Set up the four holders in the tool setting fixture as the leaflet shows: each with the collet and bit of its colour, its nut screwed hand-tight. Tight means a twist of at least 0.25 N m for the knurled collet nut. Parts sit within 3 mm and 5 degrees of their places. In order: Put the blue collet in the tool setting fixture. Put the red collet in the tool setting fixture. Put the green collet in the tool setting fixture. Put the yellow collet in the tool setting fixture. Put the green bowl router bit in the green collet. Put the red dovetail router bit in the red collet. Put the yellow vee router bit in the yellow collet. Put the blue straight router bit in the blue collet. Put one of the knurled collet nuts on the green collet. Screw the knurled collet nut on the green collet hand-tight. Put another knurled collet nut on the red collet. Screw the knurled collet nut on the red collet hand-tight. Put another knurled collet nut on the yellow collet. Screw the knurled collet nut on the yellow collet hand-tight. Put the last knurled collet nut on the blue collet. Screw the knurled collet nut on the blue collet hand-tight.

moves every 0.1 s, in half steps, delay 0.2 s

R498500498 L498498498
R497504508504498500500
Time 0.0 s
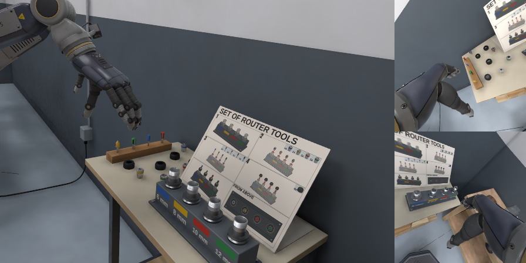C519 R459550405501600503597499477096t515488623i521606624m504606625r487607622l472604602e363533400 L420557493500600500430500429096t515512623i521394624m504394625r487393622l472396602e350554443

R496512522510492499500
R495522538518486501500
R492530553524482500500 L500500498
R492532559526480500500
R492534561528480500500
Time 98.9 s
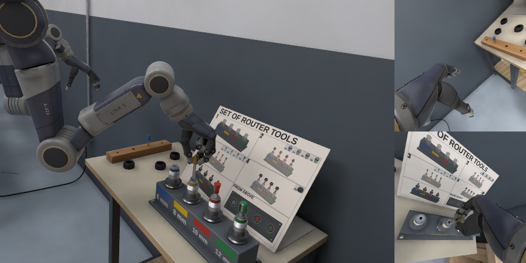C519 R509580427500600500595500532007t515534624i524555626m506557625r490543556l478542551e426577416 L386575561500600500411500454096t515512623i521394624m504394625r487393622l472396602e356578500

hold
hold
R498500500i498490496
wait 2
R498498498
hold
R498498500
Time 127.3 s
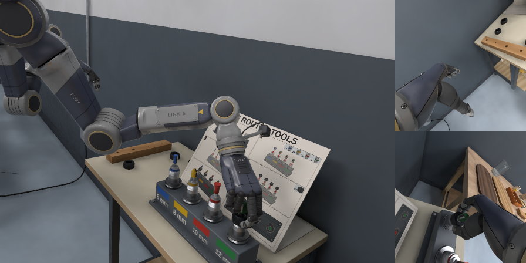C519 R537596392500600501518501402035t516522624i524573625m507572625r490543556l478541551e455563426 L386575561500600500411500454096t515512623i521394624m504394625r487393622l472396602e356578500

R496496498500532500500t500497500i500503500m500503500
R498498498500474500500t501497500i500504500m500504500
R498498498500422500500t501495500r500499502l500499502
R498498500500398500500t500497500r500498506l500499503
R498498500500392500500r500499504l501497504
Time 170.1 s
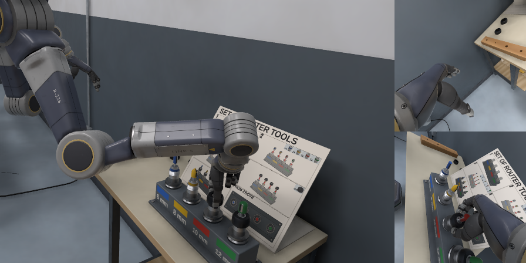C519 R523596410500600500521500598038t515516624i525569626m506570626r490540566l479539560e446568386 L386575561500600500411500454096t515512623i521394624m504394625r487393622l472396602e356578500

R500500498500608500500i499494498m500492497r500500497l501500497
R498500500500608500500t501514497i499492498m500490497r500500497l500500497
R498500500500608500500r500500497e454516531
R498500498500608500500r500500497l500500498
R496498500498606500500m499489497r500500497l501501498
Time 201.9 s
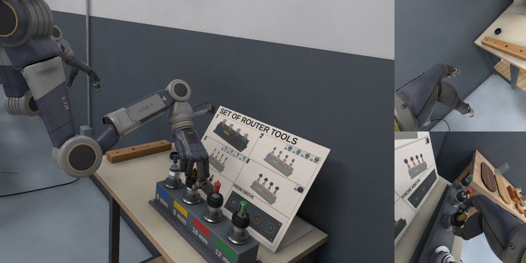C519 R509596427500600500546500411037t514520625i524573626m507572626r490543556l478542551e442573403 L386575561500600500411500454096t515512623i521394624m504394625r487393622l472396602e356578500

R498500498500526500500t500496500i500505500m500505500r500498504l500498503e483502569
R496500498500526500500i500503500l500499503e486498563
R498500498500526500500t500499500m500502500r500498507l501498505e492494559
R498500498500522500500r500500504e495492546
Rr500500504l500500502
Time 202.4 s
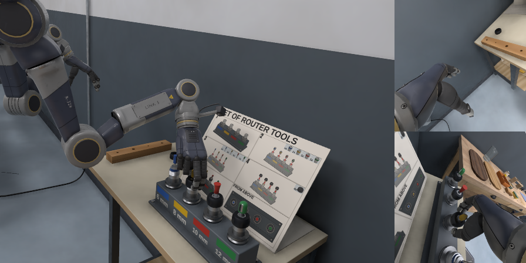C519 R509596427500600500526500403047t515516625i523578626m507578626r490542559l478541553e439574417 L386575561500600500411500454096t515512623i521394624m504394625r487393622l472396602e356578500

R498498498500482500500r500500502l500500502
R498500496500436500500r500500502
R498500496500404500500r500500502l500500502
R498498498500392500500
R498498500500390500500r500499501
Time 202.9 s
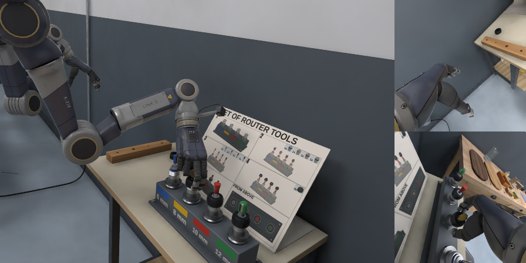C519 R509596427500600500537500407047t515516625i523578626m507578626r490541564l478540557e434575420 L386575561500600500411500454096t515512623i521394624m504394625r487393622l472396602e356578500

R498500500502392498500l501499501
R500500500502394498500
R500498498502398498500
R498498498502400500500
R498498498502398500500
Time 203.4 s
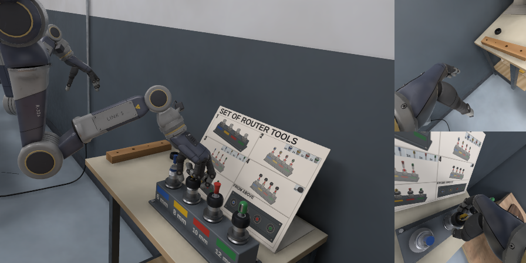C519 R509596427499600499600501493047t515516625i523578626m507578626r490540566l479539559e416579408 L386575561500600500411500454096t515512623i521394624m504394625r487393622l472396602e356578500

R500498498502396500500
R500498498502394500500
R500498500502392500500
R500498500502392500500
R500498498502390500500t500505500i501494500m500494500
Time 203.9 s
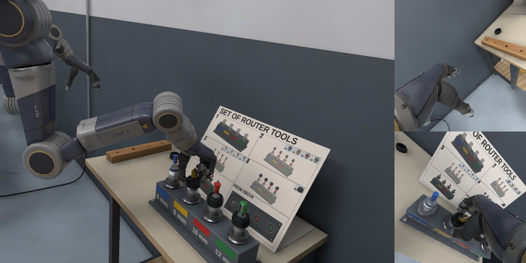C519 R509596427500600499562501579047t515516625i523578626m507578626r490540566l479539559e429577408 L386575561500600500411500454096t515512623i521394624m504394625r487393622l472396602e356578500

R498498498502390500500
R498496498500402500500t500505500i500494500m500494500
R498496498500442500500t499500500i500494500m500494500
Rt500499500i500494500m500494500
Rt500503499i500498499m500498499
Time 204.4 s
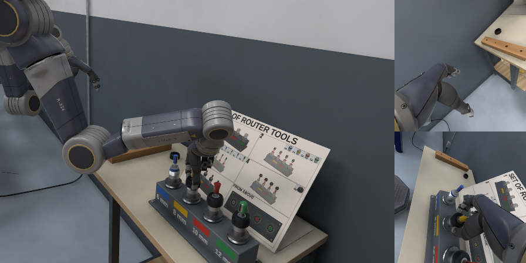C519 R509596427501600500471500596038t515519625i524572626m507572626r490540566l479539559e450569405 L386575561500600500411500454096t515512623i521394624m504394625r487393622l472396602e356578500

Rt500511498i499497499m499497498r500500498l500500499
R498500496500512502500t501516497i499495498m499495497r500500497l500500497
R498500498500550500500t501516497i499493499m500494498r500500497l501500497
R498498500498588500500i499492498m500492497r500500497
R498498500500606500500r500500497l501501498
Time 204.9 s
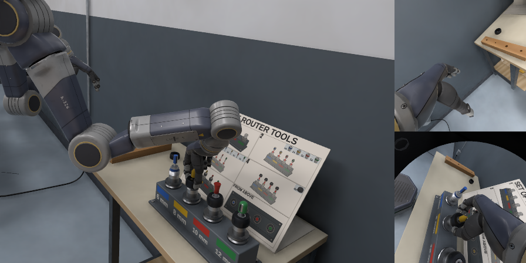C519 R509596427500600500476500597035t515521624i524570625m506571625r490540564l479539557e446571406 L386575561500600500411500454096t515512623i521394624m504394625r487393622l472396602e356578500

R498500500500608498500r500500497l500500498
R498500500500608498500t503515497m500492498r500500497l500500498
R498500498500608500500r500501497l500500498
R498498498500606500500
R496500498498604500500r500501498l500501498
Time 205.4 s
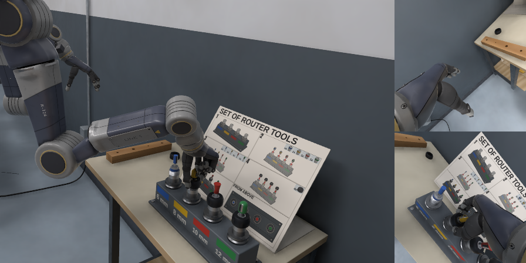C519 R509596427500600500569500573034t514521624i524569625m506571625r490540559l479539554e423579409 L386575561500600500411500454096t515512623i521394624m504394625r487393622l472396602e356578500

R496500500498602500500
R496500500500600500500
R496500500500602500500r499501499l500501499
R496500500498606500500
R496500500498608500500
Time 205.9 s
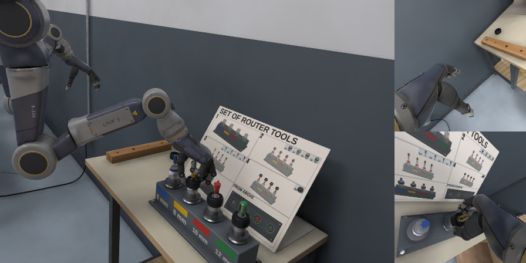C519 R509596427500600501599500484034t515521624i524570625m507571626r490541557l478541552e417579409 L386575561500600500411500454096t515512623i521394624m504394625r487393622l472396602e356578500

R496498500498610502500t502512498i499493499m499492498r500501499
R496498500498610502500t501505499i499497499m500497499
R496498500498606502500t500499500i500501500m500501500r500499500
R496498502498572502500t499498500i500502500m500502500r500499501
Rt499497500i500503500m500503500
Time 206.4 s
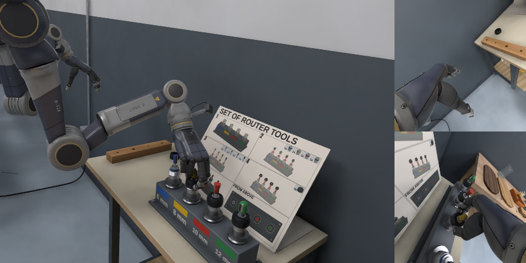C519 R509596427501600501547500412035t516521624i524571625m506571626r490542556l478541551e431576418 L386575561500600500411500454096t515512623i521394624m504394625r487393622l472396602e356578500

R498498498500468500500t500496500i500503500m500503500
R498498498502418500500t500497500i500505500m500504500r500500503l500499503
R496500498500396500500r500499504
R498500498500392500500i499502500l501498504
R500500500500390500500r500499505l501499504
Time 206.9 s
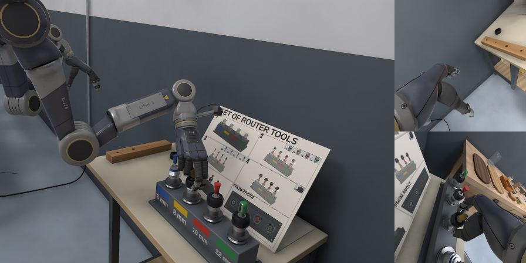C519 R509596427500600500553500415045t515517624i524577626m507577626r490541558l478541553e428577416 L386575561500600500411500454096t515512623i521394624m504394625r487393622l472396602e356578500

R500498500500390500500m500500499
R500498498502396500500r500501503l500500503
R500498498502400498500r500500502
R500498498502400498500r500500502l500500502
R500498498502398500500
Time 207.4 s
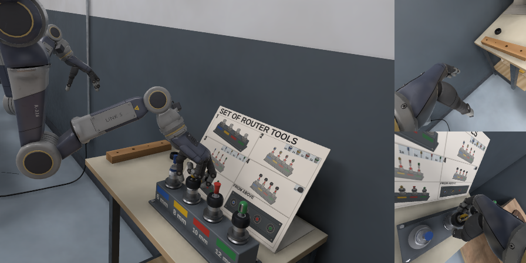C519 R509596427499600499600501500047t515516624i523578625m507578625r490540564l478539558e416579408 L386575561500600500411500454096t515512623i521394624m504394625r487393622l472396602e356578500

R500498498502396500500
R500498498502392500500
R500498498502390500500
R500498498502392500500
R498498498502392500500t500505500i500495500m500496500
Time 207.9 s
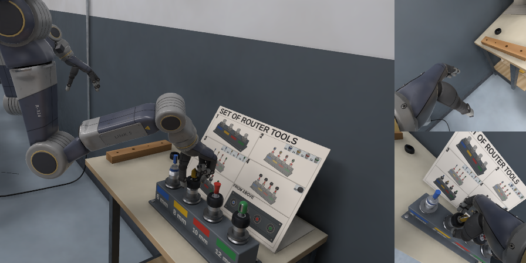C519 R509596427500600499555501584047t515516624i523578625m507578625r490540566l478539559e431577409 L386575561500600500411500454096t515512623i521394624m504394625r487393622l472396602e356578500

R498498498500392500500e591460478
R498498498500416500500i500495500m500496500
R500498498500460502500t499499500i500495500m500496500
R498498500500516500500i500495500m500496500
R496498500500568500500i500499500m500496500
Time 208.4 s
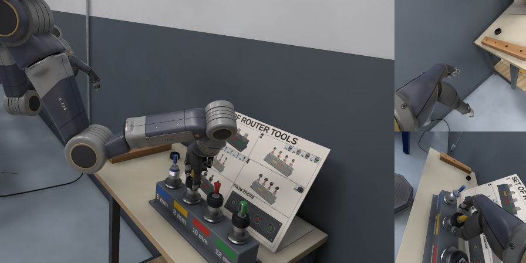C519 R509596427500600500470500595039t516519624i523572626m507574625r490540566l478539559e450569405 L386575561500600500411500454096t515512623i521394624m504394625r487393622l472396602e356578500

R498498500500598500500i500499499m500501500
R498498498500608500500t501506499i500496499m500498499r500500499
R498500498500608500500t501512499i499493499m500496499r500500497l501500497
R500500498500608500500t501515498i499492499m499493499
R500500498500608498500t501513498m499493498r500500497
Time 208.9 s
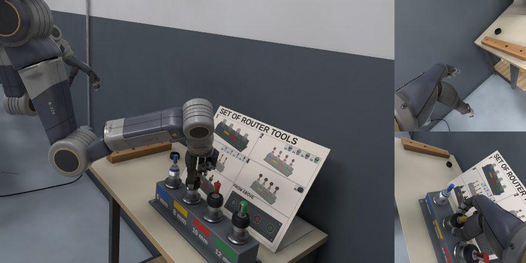C519 R509596427500600500542500591036t515520624i524570625m507572625r490540565l478539559e430577408 L386575561500600500411500454096t515512623i521394624m504394625r487393622l472396602e356578500

R498500498500606498500t501514497i499491498m499491498r500500497l501500498
R498500498500604500500l501500498
R498500498500600500500r500500497l500500498
R498500496500600500500t501512498l500500498
R496502496500604502500m500491497r500501497l500500498
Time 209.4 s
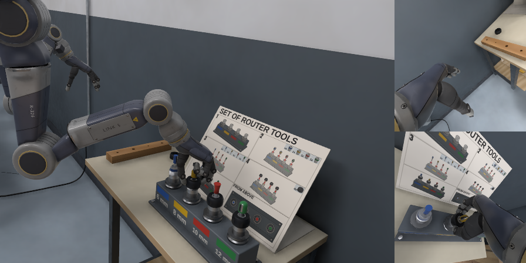C519 R509596428500600500599500514034t515522624i524569626m506572626r490540561l479539555e415579408 L386575561500600500411500454096t515512623i521394624m504394625r487393622l472396602e356578500

R496502498498608502500
R496500498498610502500t500513497r500501498l500501498
R496500498500610502500t500508499i499494499m500494499l500501499
R494500498500610502500t500502500i500499500m500499500r500500501l500500501
R494500498500596502500t500499500i500501500m500501500
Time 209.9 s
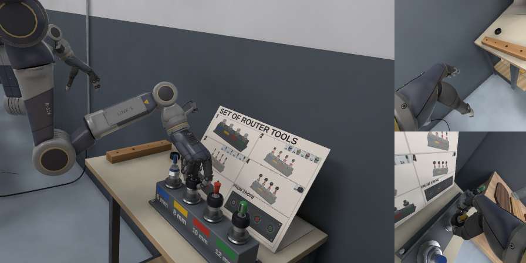C519 R509596427501600500566500425034t516521624i524569626m506572625r490541557l479540552e429577417 L386575561500600500411500454096t515512623i521394624m504394625r487393622l472396602e356578500

R494500500498556502500t500498500i500502500m500502500
R496500500500504502500t500497500i500503500m500503500
R498498498502446502500t500495500i499506500m500505500r500500501
R498498498500406502500t500497500i499506500r500499504l500500502
R498500500500392500500t499498500
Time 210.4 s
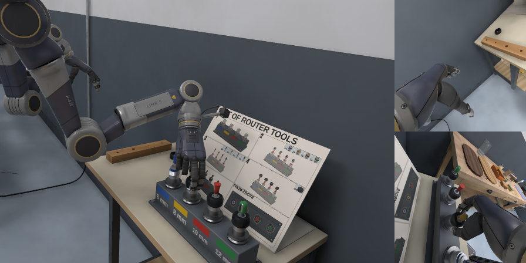C519 R509596427500600500525500403041t516518625i525574626m507575626r490541559l479540553e434575421 L386575561500600500411500454096t515512623i521394624m504394625r487393622l472396602e356578500

R498500500502392500500i500501500r500500504
R498500498502392500500m500499500r500501503l500500502
R500498498500392498500r500500502
R500498500502396498500r500500502l500500502
R500498500502400498500l500500502
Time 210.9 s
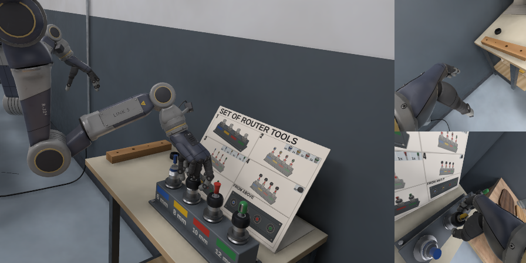C519 R508596427499600500595501470048t515515625i524578626m507578626r491540564l478540556e417579409 L386575561500600500411500454096t515512623i521394624m504394625r487393622l472396602e356578500

R500498498502400498500
R500498498502398500500l501499502
R500498498502394500500
R500498498502392500500
R500498498502392500500
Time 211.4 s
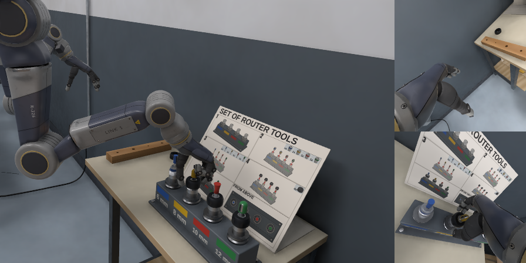C519 R509596427500600499579501561047t515515625i524578626m507578626r491540566l479539559e424578409 L386575561500600500411500454096t515512623i521394624m504394625r487393622l472396602e356578500

R500498498502390500500t500504500i500495500m500496500
R500498498500390500500t500505500i500494500m500494500
R500496498500396502500t500505500i500493500m500494500
R498496498500434502500t500499500i500493500m500494500
R498496498500476500500i500493500m500498500
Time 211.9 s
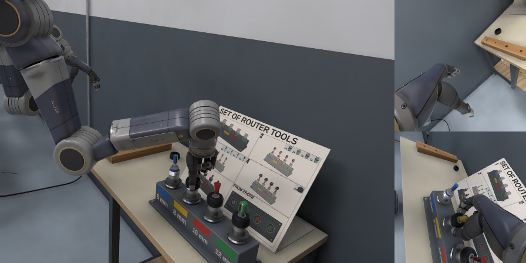C519 R509596427501600500498500600041t515518625i524574626m507574626r491540566l479539560e443572407 L386575561500600500411500454096t515512623i521394624m504394625r487393622l472396602e356578500

R496498498t500503499i499497499m500498499
Rt500510499i499495498m500495498r499500499l500501499
R498498498500506500500t501515497i499493497m499493497r500500497l500500497
R500500498500542500500t501511498i499494498m500494498r500500497
R500500500500584500500i499494499r500500497l501500497
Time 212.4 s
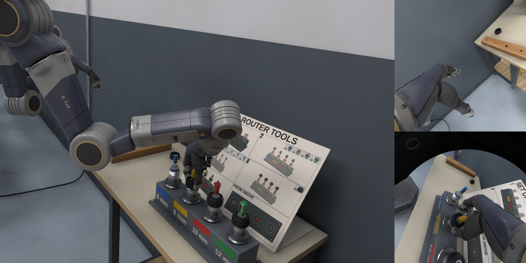C519 R509596427500600500468500595035t515519624i524569625m507571626r490540565l479539559e450569406 L386575561500600500411500454096t515512623i521394624m504394625r487393622l472396602e356578500

R498498500500606498500t501510498i499493499r500500497
R498498498500608498500t501512498m499493498r500500497l501501498
R498500498500608500500t502514497i499492498m499492497r500500497l500500498
R498500498500608500500t502514498r500500497l500500498
R498500498500606500500l500500498
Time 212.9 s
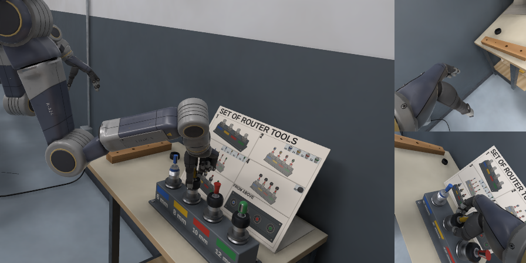C519 R509596427500600500549500587035t514520624i524569626m506571625r490540560l479540555e428577409 L386575561500600500411500454096t515512623i521394624m504394625r487393622l472396602e356578500

R496500498500604500500r500501498l500501498
R496500498500602498500
R496500498498600498500
R496500500498602500500t502512498r499501499l500501499
R496500500498606502500
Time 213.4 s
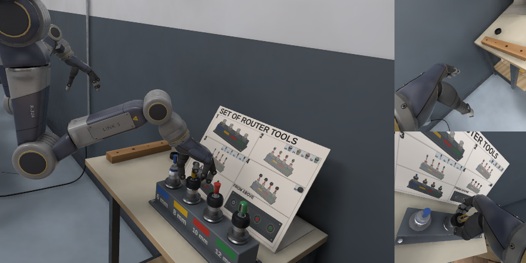C519 R509596427500600501600500507034t514521624i524570625m506572625r491541557l479540552e415579408 L386575561500600500411500454096t515512623i521394624m504394625r487393622l472396602e356578500

R496500498498608502500
R496500500498610500500r500501499
R496498500498610500500t501506499i499496499m500496499r500501500e579478549
R496498500500608502500t499500500i500501500m500501500r500499500
R496498500498580502500t500498500i500502500m500502500r500499500
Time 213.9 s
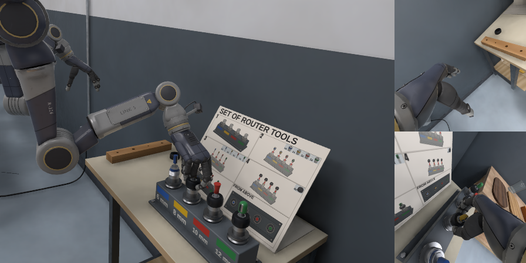C519 R509596427501600500559500419034t515521624i524570625m506571625r490542556l478541551e430576418 L386575561500600500411500454096t515512623i521394624m504394625r487393622l472396602e356578500

R496498500498536500500t500497500i500503500m500503500
R496498498500480500500t500496500i500503500m500503500
R498498498500428502500t500496500i500506500m500504500r500499502l500499502
R498500498500398502500i500504500r500499506l500499503
R498500500502390500500t500499500i499502500m500501500r500499505l500499503
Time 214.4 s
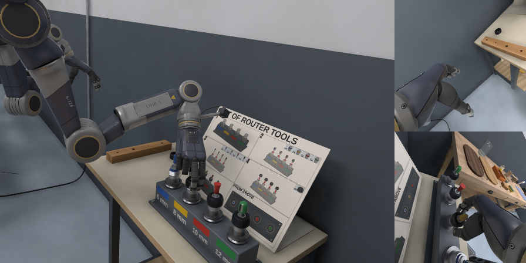C519 R509596427500600500532500405043t515517624i524575626m506576625r490541556l478541551e433575419 L386575561500600500411500454096t515512623i521394624m504394625r487393622l472396602e356578500

R498500500502390500500l501499505
R500498500500392498500r500500502
R500498500500394498500r500500502l501499504
R500498498502398498500r500500502l500500502
R500498498502400500500r500500502l500500502
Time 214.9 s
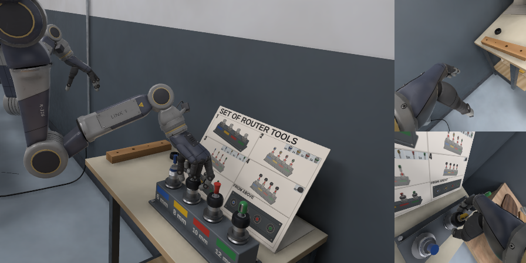C519 R509596427499600499597501477047t515516624i523578626m506578625r490540563l479539557e416579408 L386575561500600500411500454096t515512623i521394624m504394625r487393622l472396602e356578500

R500498498502398500500r500500502
R500498498502396500500
R500498498502394500500r500501501
R500498498502392500500
R500498498502392500500
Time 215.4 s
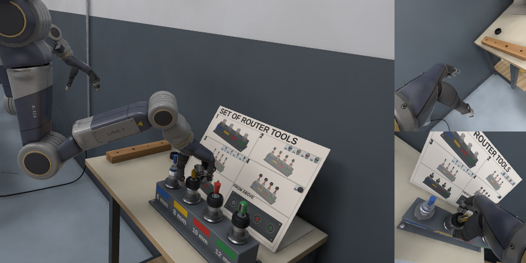C519 R509596427499600499574501568047t515516624i523578626m506578625r490540565l479539560e426578409 L386575561500600500411500454096t515512623i521394624m504394625r487393622l472396602e356578500

R500498498502390500500t500505500i500495500m500495500
R498498498502390500500
R498498498500410502500t500505500i500494500m500495500
R498496498500452502500t500499500i500494500m500495500
R498498500500504500500t500499500i500494500m500494500
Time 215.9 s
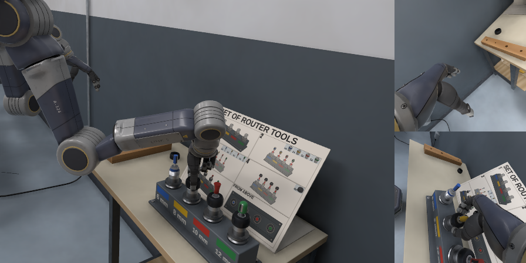C519 R509596427500600500481500598039t515519624i523573626m506573625r490540566l479539560e448570406 L386575561500600500411500454096t515512623i521394624m504394625r487393622l472396602e356578500

R498498500500558500500t500503499i500498499m500499499
R498498498500594500500t500509499i500497499m500497499r500500499l500500498
R498500498500608498500t501515498i499495499m500495498r500500497
R498500498500608498500t502515497i499493498m499492497l501500497
R498500500500608500500t502515497i499492498m499490497r500500497
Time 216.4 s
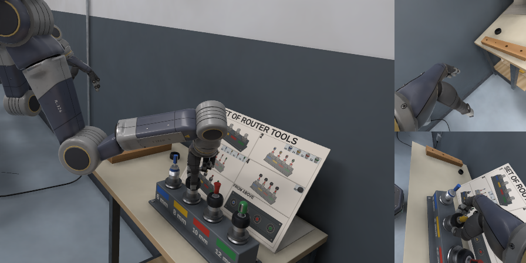C519 R509596427500600500518500598036t514520624i524570625m507572626r490540565l479539559e436575408 L386575561500600500411500454096t515512623i521394624m504394625r487393622l472396602e356578500

R498500500500608500500r500500497l501501497
R498500498500606500500r500500497
R498500498500604500500t503514497r500500497l500500498
R496500498498600500500r500500497l500500498
R496500498498600500500
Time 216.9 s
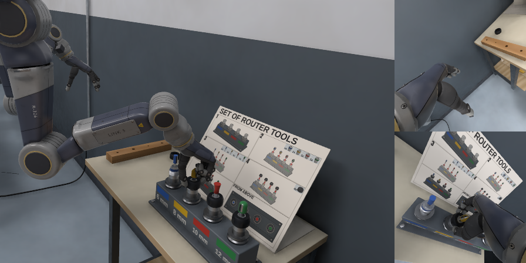C519 R509596427500600500593500536034t514521624i524570625m506572625r490540560l479540555e416579408 L386575561500600500411500454096t515512623i521394624m504394625r487393622l472396602e356578500

R496500500498604500500i498491498r500501498l500501498
R496500500498606500500
R496500500498608500500
R496500500498610502500t501510499i499493499m500493498
R496498500500610502500t500503500i500498500m500498500
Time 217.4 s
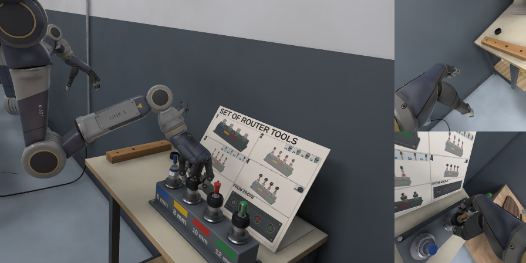C519 R509597427501600501582500443034t516522624i524570625m506572626r491541557l479541552e423578413 L386575561500600500411500454096t515512623i521394624m504394625r487393622l472396602e356578500

R496498500500602502500t500499500i500501500m500501500
R496498500498564502500t500498500i500502500m500502500
R496498500498516502500t500497500i500503500m500503500
R496500498500458502500t500496500i500504500m500504500
R498500498500412502500i499505500r500499502l500499502
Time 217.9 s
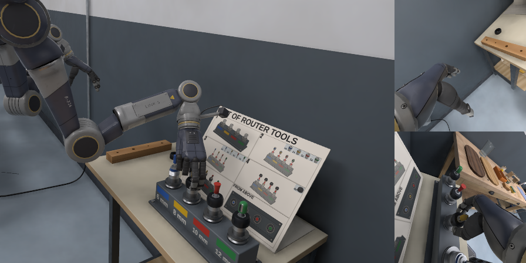C519 R509596427501600500517500401039t516520624i524573626m506574626r491541557l479541552e437573424 L386575561500600500411500454096t515512623i521394624m504394625r487393622l472396602e356578500

R498498498500394500500r500499506l500499505
R498498500502390500500m500501499l500499505
R498500500502390500500
R500500500500392498500r500500502l500500502
R500498498500396498500r500500502l500500502
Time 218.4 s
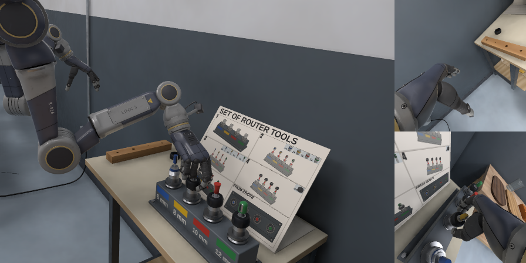C519 R509596427499600500585501448047t515516624i523578626m506578625r491540563l478539557e420579411 L386575561500600500411500454096t515512623i521394624m504394625r487393622l472396602e356578500

R498498498502400500500
R500498498502398500500r499500502
R500498498502396498500
R500498498502396500500
R500500498502394500500t500502500i500498500m500499500l501500501
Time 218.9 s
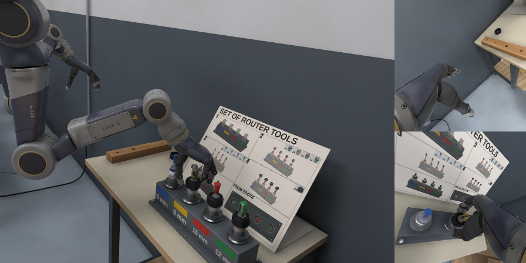C519 R509596427499600499591501542047t515516624i523578626m506578625r490540566l478539559e419579409 L386575561500600500411500454096t515512623i521394624m504394625r487393622l472396602e356578500

R500498498502390500500t500505500i500494500m500495500e590480490
R500498498502392500500
R500496498502424502500t500505500i500494500m500495500
R498496498500468502500t499499500i500494500m500495500
Ri500494500
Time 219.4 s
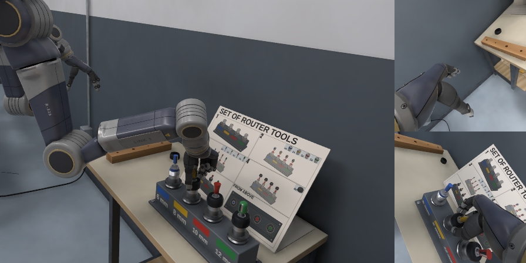C519 R509597427501600500516500599039t516519625i523573626m506574625r490540566l479539560e440574407 L386575561500600500411500454096t515512623i521394624m504394625r487393622l472396602e356578500

R498498500500500500500t499502499i500498499m501500500
R498500498500502500500t500509499i500496499m500498499r500500499l500500499
R498500498500534500500t501515497i500494498m500496498r500500497l500500497
R498500498500578500500t501517497i499492498m500494498
R498500500500602500500t502515497r500500497l501500497
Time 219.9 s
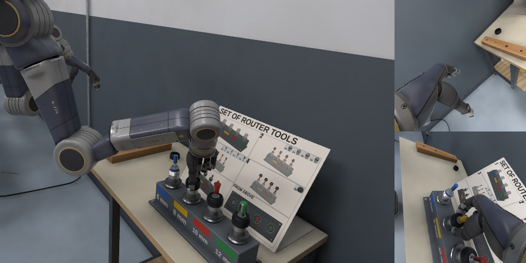C519 R509597427500600500512500599036t515520624i524570626m506571625r490540566l479539559e438575407 L386575561500600500411500454096t515512623i521394624m504394625r487393622l472396602e356578500

R498498500500608500500m500493498r500500497
R498498500500606500500t503515497i499492498l501501498
R498500498500604498500r500500497l500500498
R498500498498602498500
R496498500498600500500t504514497r500501497l500500498
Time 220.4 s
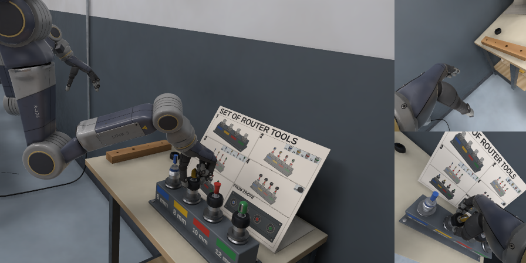C519 R509597427499600500588501547034t515521624i524570625m507571625r490540561l479540555e417579408 L386575561500600500411500454096t515512623i521394624m504394625r487393622l472396602e356578500

R496500500500602500500
R498500500500606500500
R498498500498608500500i498490498m499492498r500501498l500501498
R498498500498610500500
R498498500498610502500t501508499i499495499m500496499r500500499l500500499
